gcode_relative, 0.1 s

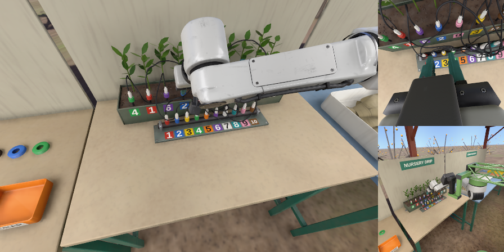R 917 94 234, 59 -1 -81, -1 -100 0, 30. Base. Head -12 50. Camera 518 179 538, 63 -13 -77, -21 -98 0

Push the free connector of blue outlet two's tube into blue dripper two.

G91 G1 X-20.6 Y0.0 Z4.6
